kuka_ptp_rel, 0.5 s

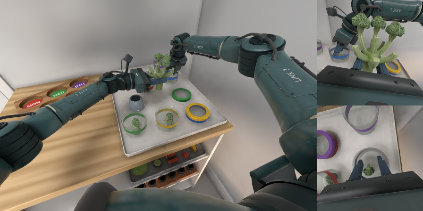R joints 95 33 -111 48 -80 56 12, 699 -329 885, 41 2 -91, 5 -100 0, 42. L joints 73 -2 -82 47 -21 41 -91, 557 -223 965, 0 -99 -10, -100 0 0, 33. Torso joints 331. Base. Head -21 43. Camera 106 -30 1264, 68 -27 -68, -37 -93 0

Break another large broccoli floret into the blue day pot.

R: PTP_REL {A1 6.82, A2 1.94, A3 3.42, A4 2.38, A5 3.16, A6 10.43, A7 -10.93}
L: PTP_REL {A1 0.00, A2 -0.02, A3 0.00, A4 -0.05, A5 0.00, A6 0.03, A7 0.00}
L: GRIP(19.6)
